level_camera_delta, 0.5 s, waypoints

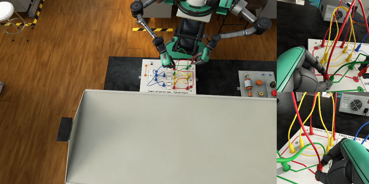R 159 1307 760, 56 82 -8, -6 -5 -100, 1, tips 15 35 124, 16 58 126, 7 45 64, -10 43 56, -22 42 51. L 296 1285 772, -74 67 -6, -8 -1 100, 2, tips 15 -33 124, 16 -55 126, 6 -45 63, -10 -43 56, -22 -42 51. Base. Camera 1396, -8 92 39, 100 8 0

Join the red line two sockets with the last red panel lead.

R500508500500500500499t501509497i501491497m500500500r500500501l501499500 L500499500500500500498t502485494i503515493m500500500r500500500l501501500 B501500500
